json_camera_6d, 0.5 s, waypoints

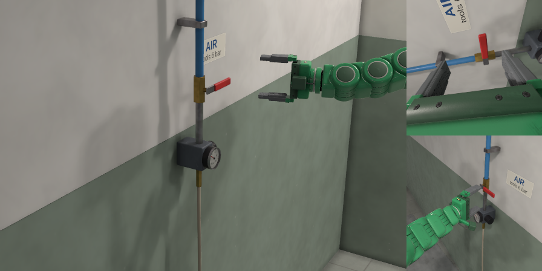R 164 -158 1825, -98 -8 19, -1 94 34, 94. Camera 1769, 1 -93 -36
{"arm": {"position": [0.164, -0.158, 1.825], "rotation": [0.205, -0.334, 0.920, -0.015, 0.939, 0.345], "gripper": 0.094}}

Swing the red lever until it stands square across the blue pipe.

{"done": true}
